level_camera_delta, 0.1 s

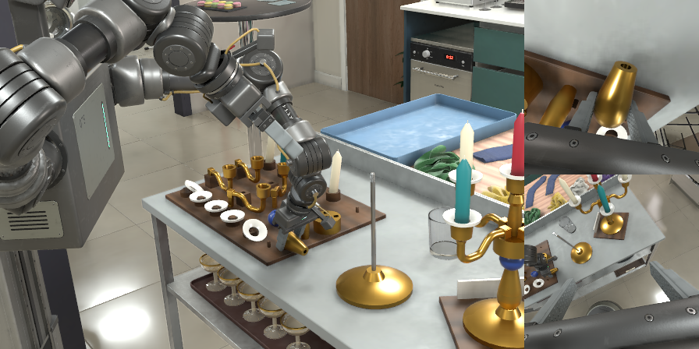R -3 364 1024, 56 78 28, 35 8 -93, 110. L 5 857 1605, -25 91 32, -76 1 -65, 44. Camera 889, -3 39 92, 100 7 0

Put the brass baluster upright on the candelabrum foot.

R500500500 L500495500500500500495
